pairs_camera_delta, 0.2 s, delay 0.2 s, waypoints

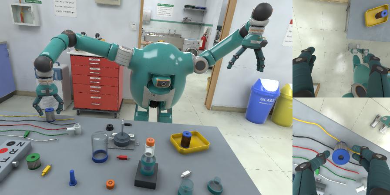R -474 68 888, -9 92 39, 86 -12 49, 56, tips 0 -37 145, 12 36 146, -12 36 146. L 464 -142 848, -8 92 39, -100 -7 -6, 126, tips 0 75 145, 12 -74 147, -12 -74 147. Base. Camera 500, 8 -92 -39

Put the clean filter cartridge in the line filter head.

R: position x=+0 y=+0 z=-1 rotation rx=+0.0 ry=-0.5 rz=-0.1 grip=-19 thumb thumb_x=+0 thumb_y=+12 thumb_z=+0 index index_x=+0 index_y=-12 index_z=+0 middle middle_x=+0 middle_y=-12 middle_z=+0 | base forward=+0 left=+0 turn_left=+0.0
